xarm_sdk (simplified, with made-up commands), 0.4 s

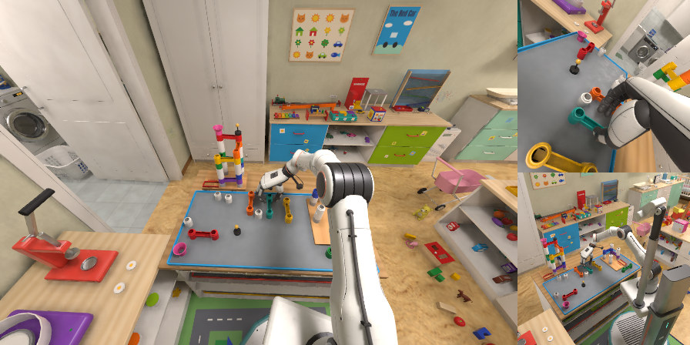R 625 326 870, 0 0 -100, -28 96 0, 36, tips 22 38 176, 33 95 178, 9 96 178, -14 57 94, -30 56 84. Base. Camera 21 185 1633, 70 24 -68, 32 -95 0
arm.set_servo_cartesian([624.8, 326.3, 869.8, 180.0, 0.2, -163.4])
arm.set_gripper_position(226)
arm.move_thumb(21.6, 37.9, 176.2)
arm.move_index(33.4, 95.3, 177.8)
arm.move_middle(8.7, 95.6, 177.7)
arm.move_ring(-14.4, 56.9, 93.6)
arm.move_little(-30.1, 55.5, 84.2)
base.move(0.0, 0.0, 0.0)

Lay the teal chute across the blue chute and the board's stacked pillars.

arm.set_servo_cartesian([624.2, 326.1, 834.7, 180.0, 0.1, -162.9])
arm.set_gripper_position(216)
arm.move_thumb(21.6, 38.9, 176.2)
arm.move_index(33.4, 93.3, 177.8)
arm.move_middle(8.7, 93.6, 177.7)
arm.move_little(-29.6, 55.6, 84.3)
base.move(-0.1, -0.1, 0.0)
